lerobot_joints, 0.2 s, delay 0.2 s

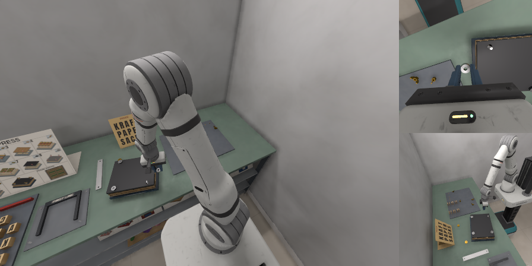R joints -25 24 129 -1 27 39, 422 167 993, 0 -1 -100, 22 97 -1, 22. Torso joints 611. Base. Camera -3 116 1644, 64 -29 -71, -42 -91 0
{"j1.pos": -24.9, "j2.pos": 24.3, "j3.pos": 129.0, "j4.pos": -0.9, "j5.pos": 26.8, "j6.pos": 38.6, "grip.pos": 20, "t1.pos": 611.1, "forward.pos": 0.0, "left.pos": 0.0, "turn_left.pos": 0.0}

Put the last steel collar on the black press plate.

{"j1.pos": -34.7, "j2.pos": 25.2, "j3.pos": 125.3, "j4.pos": 0.1, "j5.pos": 29.7, "j6.pos": 47.4, "grip.pos": 15, "t1.pos": 611.1, "forward.pos": -0.2, "left.pos": 0.0, "turn_left.pos": 0.0}
